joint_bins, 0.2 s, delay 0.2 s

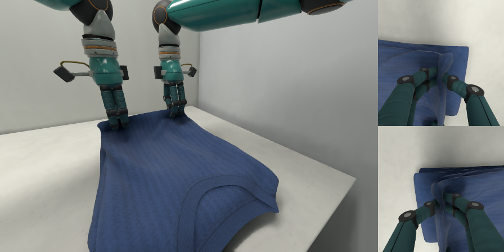R joints 97 44 -76 73 92 -86 -142, 573 -136 912, -1 -1 -100, -98 -20 2, 2, tips 0 -8 145, 12 10 146, -12 11 146. L joints 111 32 -96 71 -73 74 70, 541 17 912, -1 0 -100, 98 19 -1, 2, tips 0 8 144, 12 -11 146, -12 -11 146. Torso joints 457. Base. Head -22 24. Camera 192 -35 1037, 85 -34 -41, -38 -93 0

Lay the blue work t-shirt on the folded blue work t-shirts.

127 117 127 106 127 128 117 0 128 128 128 128 128 128 128 128 128 123 120 128 109 129 131 117 0 128 128 128 128 128 128 128 128 128 128 128 128 128 128 128
